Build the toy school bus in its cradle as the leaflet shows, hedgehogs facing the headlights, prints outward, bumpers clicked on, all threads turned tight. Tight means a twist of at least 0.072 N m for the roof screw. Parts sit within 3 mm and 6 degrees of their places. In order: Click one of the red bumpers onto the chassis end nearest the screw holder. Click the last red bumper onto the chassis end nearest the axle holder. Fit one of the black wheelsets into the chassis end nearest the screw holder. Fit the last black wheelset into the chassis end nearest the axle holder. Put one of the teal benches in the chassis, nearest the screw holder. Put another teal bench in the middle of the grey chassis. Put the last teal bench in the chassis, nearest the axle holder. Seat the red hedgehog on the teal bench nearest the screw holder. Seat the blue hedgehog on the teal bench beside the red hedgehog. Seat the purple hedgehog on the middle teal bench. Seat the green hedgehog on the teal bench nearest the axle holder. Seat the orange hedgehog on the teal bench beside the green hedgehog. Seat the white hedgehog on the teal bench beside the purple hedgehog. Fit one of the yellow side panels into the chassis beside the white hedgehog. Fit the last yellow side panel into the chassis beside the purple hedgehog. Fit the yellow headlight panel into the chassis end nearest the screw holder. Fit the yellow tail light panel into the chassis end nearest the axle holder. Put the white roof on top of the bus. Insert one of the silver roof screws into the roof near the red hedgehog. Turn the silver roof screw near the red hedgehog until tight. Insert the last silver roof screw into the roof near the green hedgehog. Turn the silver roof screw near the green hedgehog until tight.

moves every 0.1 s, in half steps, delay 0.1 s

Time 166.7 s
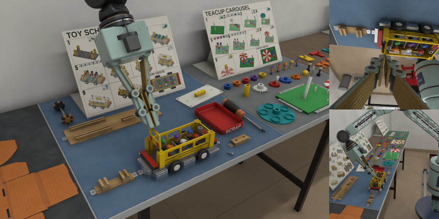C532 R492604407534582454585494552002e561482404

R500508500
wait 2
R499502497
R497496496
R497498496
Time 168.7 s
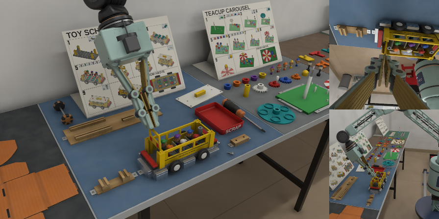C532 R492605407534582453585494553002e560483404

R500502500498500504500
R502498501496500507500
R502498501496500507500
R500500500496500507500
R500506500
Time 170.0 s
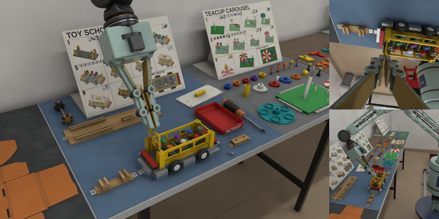C532 R493604407530582451585500553002e563480405

hold
hold
hold
R500500500499500502500
hold
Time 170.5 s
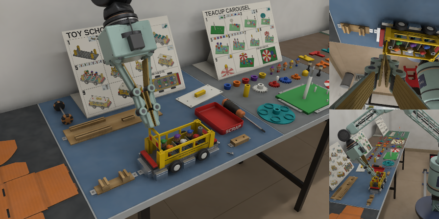C532 R493604407530582451585500553002e563480405

R502500501498500504500
R502502501497500505500
hold
R500504500499502502500
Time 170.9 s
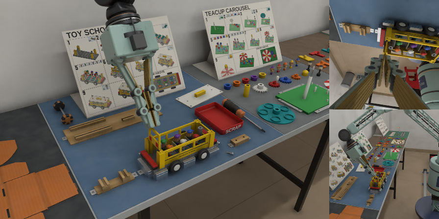C532 R493604407528582450585503553002e564479405

R500504500
R500506500
R500506500
R500506500
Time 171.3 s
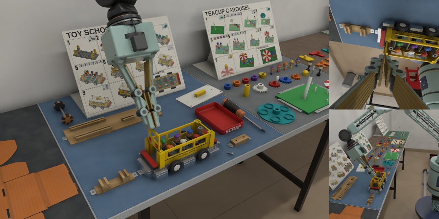C532 R493605407527582450585504552002e564479406

hold
R500504500
hold
hold
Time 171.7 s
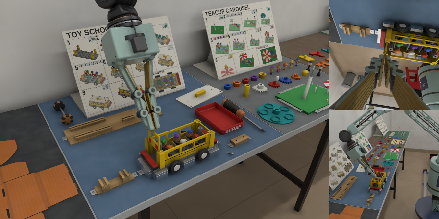C532 R493606407527582450585504552002e564480406

hold
R500510500
R500524500
R500536500
R500538500
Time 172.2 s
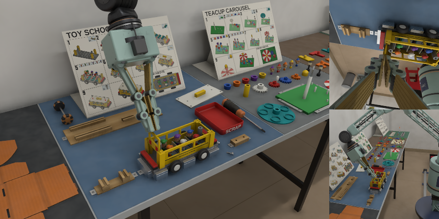C532 R493608407527582450585504552002e563481406

R500534500
R499530502
R499522502
R500514500
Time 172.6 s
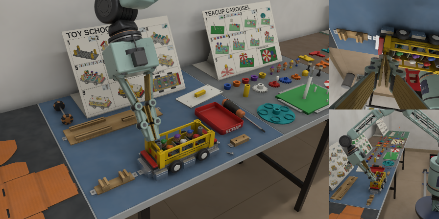C532 R493615407528582449585504552002e561484408

R500506500
R500502500
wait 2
R500502500502500501510
R500502500502500501506
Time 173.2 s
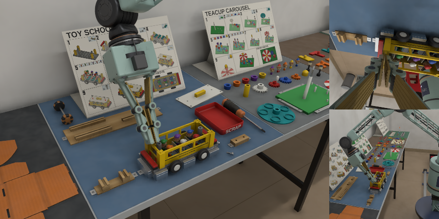C532 R493617407527582449585504552002e560485408

hold
hold
hold
hold
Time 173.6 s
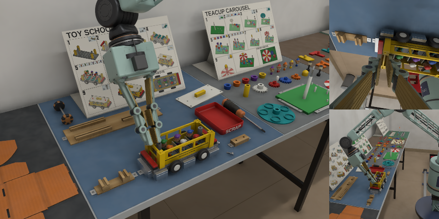C532 R493617407527582450585504552012e560485408

R500492500
R502480501
R508464515504504497500
R519450542510514494500
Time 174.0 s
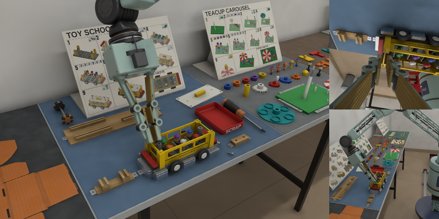C532 R493615407527582450585504552012e561484407

R531456569517524493516
R544476592523532492500
R549496603526538489500
R550502611529540488500
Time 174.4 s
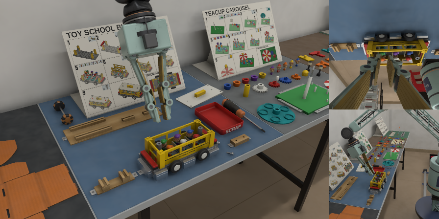C532 R500607423522587456594493534024e570475410

R550500611530540491500
R551500609529540493500
R551500609529542493500
R551502609528542494500
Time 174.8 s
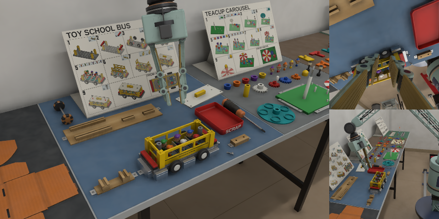C532 R511608446516593467599484502028e580469417

R550500611529542497500
R552500611529544497500
R550500611528544499500
R549500608525544500500
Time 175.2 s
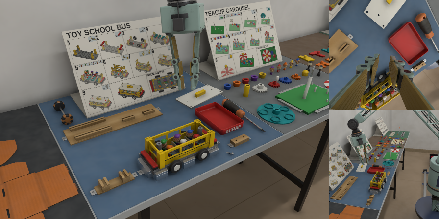C532 R522608469509597479593484467028e591464423

R551502609524544502500
R550502611525544504500
R547514600522540505500
R536530581519534503500
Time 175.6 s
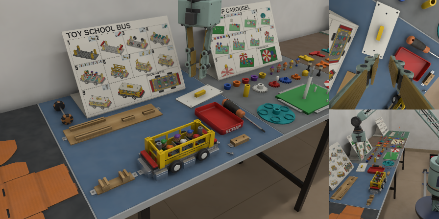C532 R533608492502600491577493437028e600461429

R525550559515524501500
R515562535511514501500
R508560518508508502500
R502548508
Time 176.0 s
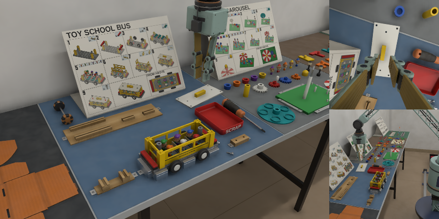C532 R538619503500600498566499425028e603463435

R500530500
hold
hold
hold
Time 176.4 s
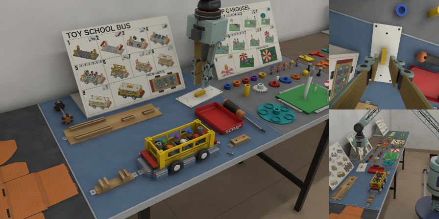C532 R538624503500600500566500425028e601465437

hold
R499512502
R499526502
R501542503
R502546501
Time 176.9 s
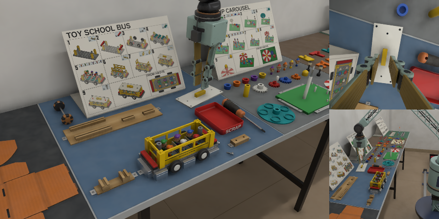C532 R538626503500600500566500425028e600466437

R499540502
R498528499
R500512500
hold
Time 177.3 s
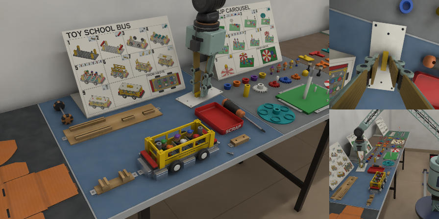C532 R538634504500600500566500425028e598471440

hold
R501500498500500500479
hold
R500500500
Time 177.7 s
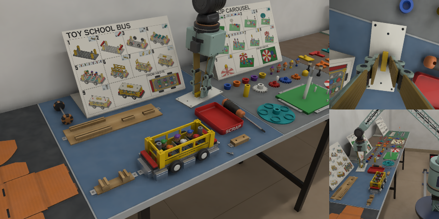C532 R538635504500600500566500425025e598471440

hold
hold
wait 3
R500488500
R500472500
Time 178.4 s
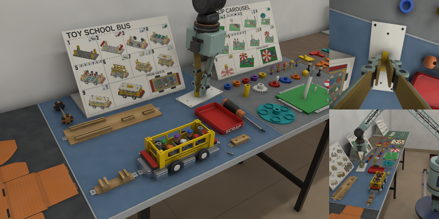C532 R538635504500600500566500425013e598471440

R498444495
R497422489
R491410466500502500500
R484420441498504499500
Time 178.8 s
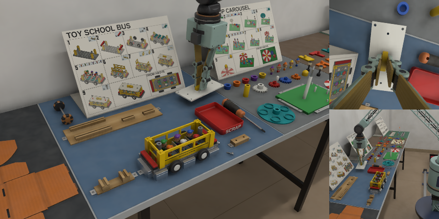C532 R538625503499600500566501425013e601465436

R477446415499504497500
R472472399499504497500
R470492391498506499500
R470498391498506499500
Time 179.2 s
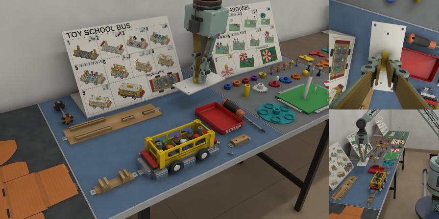C532 R533612487499600501564501423013e603455423

R470500391496506500500
R470500391496506500500
R469500393
R470498391496504500500
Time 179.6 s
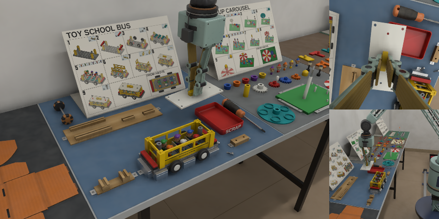C532 R527612464500600502560502420013e600451410

R470500391496506500500
R470500391497506501500
R470500391497506501500
R470500391496506500500
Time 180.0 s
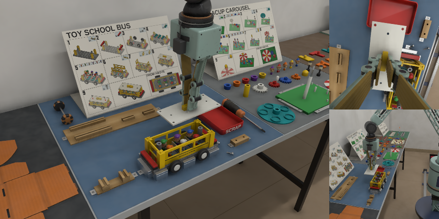C532 R520612441500600502557502418013e597448398

R472500399495504502500
R474500413495504502500
R483500439
R489502460
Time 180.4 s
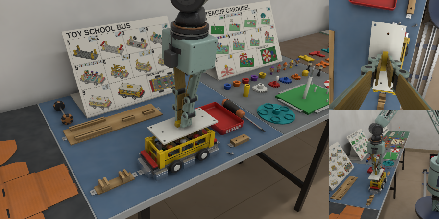C532 R515612420500600502553501416013e594446387

R496500482
hold
hold
R499500502500502500500
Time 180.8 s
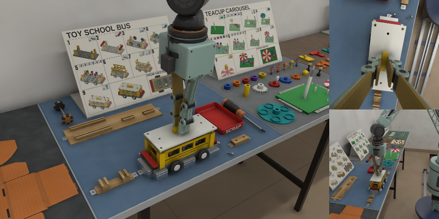C532 R513612414499600500553500415013e594446384

hold
hold
R500506500
R501510498
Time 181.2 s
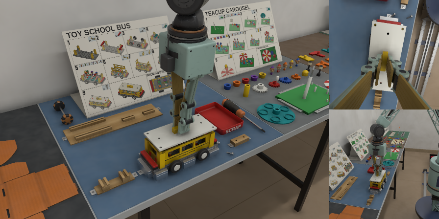C532 R513612415499600500552500415013e593446385

R498512499
R498510499
R500508500
R502508501
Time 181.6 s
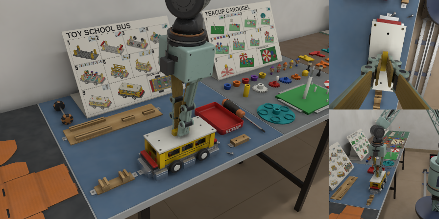C532 R513614414499600500552500415013e592447385

hold
R500502500
hold
hold
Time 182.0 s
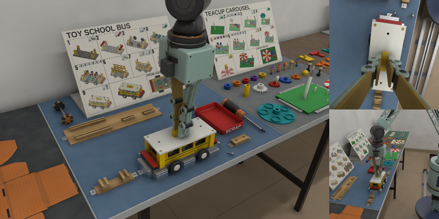C532 R513615414499600500552500415013e592447385

R500502500500500500511
hold
hold
hold
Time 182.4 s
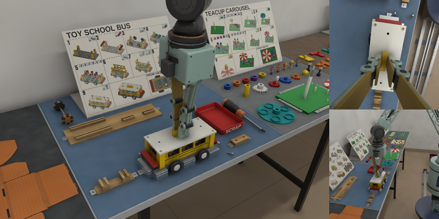C532 R513615414499600500552500415021e592447385

R498498499
R498488499
R500470500500498500500
R509444500500490500500
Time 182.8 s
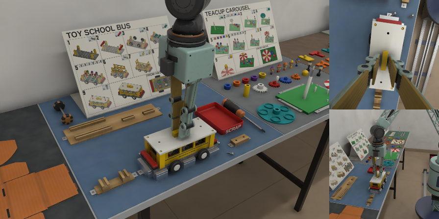C532 R513614414499600500553500415024e592447385

R516428500500480500496
R534444500500456500500
R546476502501434498500
R558496502501422498500
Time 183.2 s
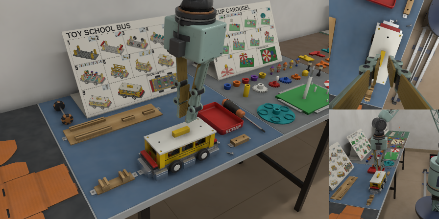C532 R518602414499600500571501429020e601441382

R558498502499422497500
R558500502499422497500
R555502502501422498500
R557500499501422498500
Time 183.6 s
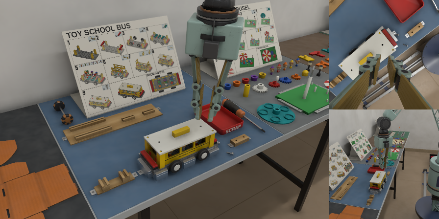C532 R530602415499600500598501480020e609436382

R556502501502422496500
R558502502502422496500
R555508502501422498500
R556516501499422497500
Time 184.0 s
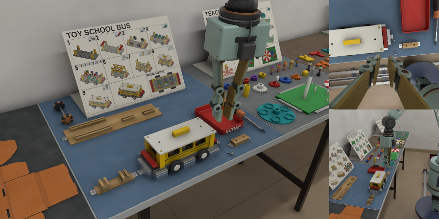C532 R542602415498600500593501537020e617433381

R555528500500426496500
R549542501502436496500
R538552502501448498500
R524562502501464498500
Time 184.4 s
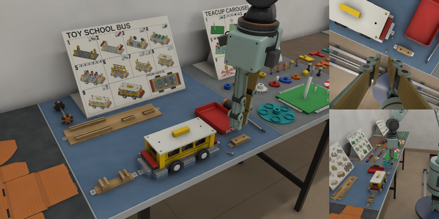C532 R553609415499600500563501578020e620432382

R513566500501480498500
R505570498
R502566501
R500552500
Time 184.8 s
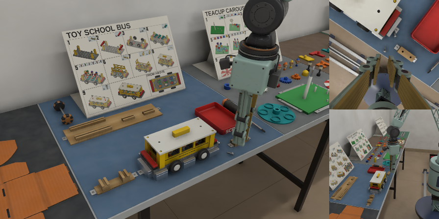C532 R556624415500600500552500586020e611437387

R500534500
R501516498
hold
hold
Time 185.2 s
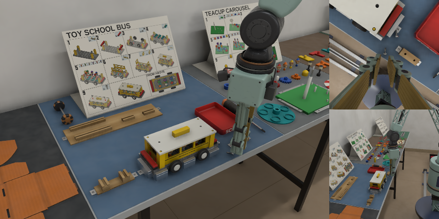C532 R556630415500600500552500585020e604441390

R499500502
hold
R500500500500500500496
R500508500
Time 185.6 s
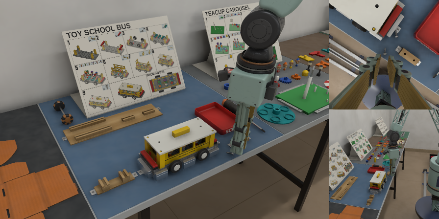C532 R555630415500600500552500585020e604441390

R497518501
R497526501
R500526500
R500520500
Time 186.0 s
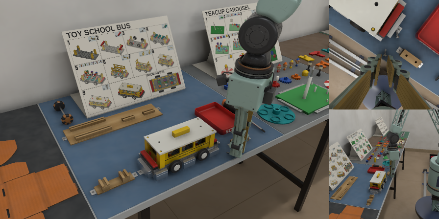C532 R555634415500600500552500585016e602443392

R500514500
R500508500
R500504500
R500502500500500500492
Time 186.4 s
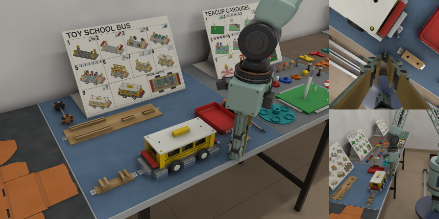C532 R555636415500600500552500585016e599445393

R500502500500500500492
R500502500500500500492
hold
R500502500500500500492
hold
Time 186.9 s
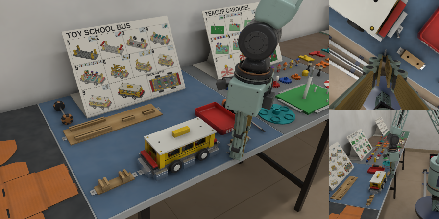C532 R555637415500600500552500585008e599445393

hold
hold
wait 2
R500490500
R500472500
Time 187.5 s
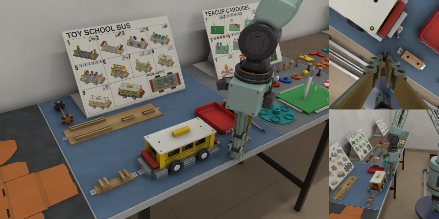C532 R555637415500600500552500585007e599445393

R500444500
R499426502497502501500
R494420503487516507500
R486426506477530513500
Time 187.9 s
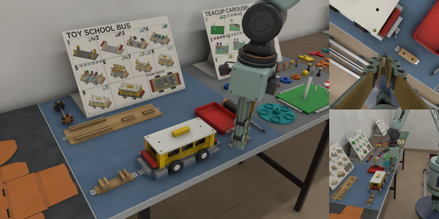C532 R555624415498600500554501584007e607439389

R479440509469538515500
R475460509462542516500
R474478511457544518500
R470484514450550517500
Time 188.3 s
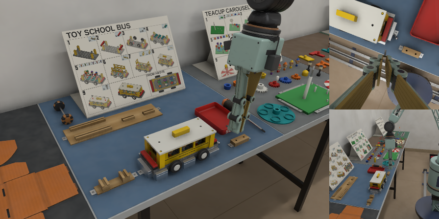C532 R551613417486597481574523563007e619435393

R466486516441558516500
R464492517434560513500
R462494520428558511500
R462498520422554506500
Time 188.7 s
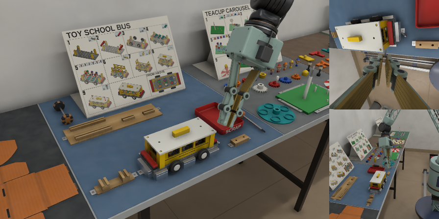C532 R544611420465582454588545515007e619441410

R462498520418550501500
R465500520420542498500
R468500517423534495500
R469500515422530493500
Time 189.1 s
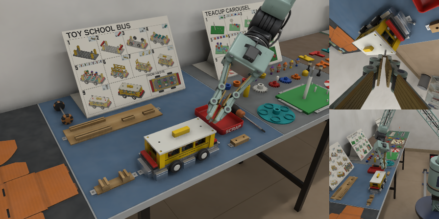C532 R537610423448552432585536462007e613458436

R472500514425524492500
R476504515433518494500
R484512509452510497500
R491516504473506499500
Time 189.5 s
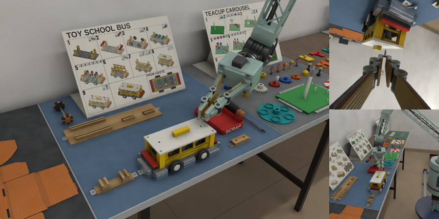C532 R531610426440521423580505440007e606479456

hold
hold
hold
hold
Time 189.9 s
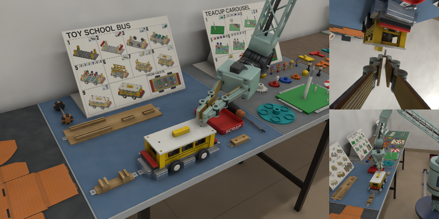C532 R531612427439515422578501438007e604487462

R500504500
R500508500
R500510500498500499500
R500508500
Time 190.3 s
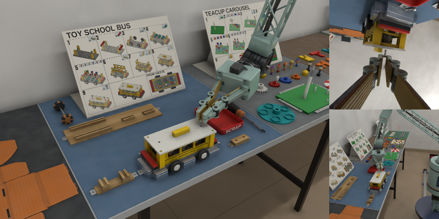C532 R531613427439515422579501438007e604487462

R500506500
R500506500
hold
hold
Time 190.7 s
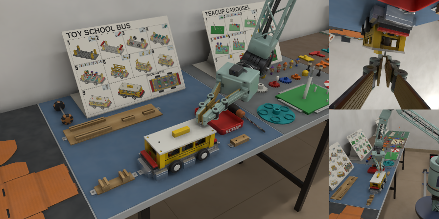C532 R531614427439515422579500438007e603489463

hold
R500506500
R500510500
R500510500
R500504500500500500512
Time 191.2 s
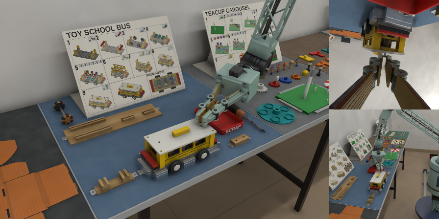C532 R531615427439515422579500438007e603490463

hold
hold
hold
R500498500
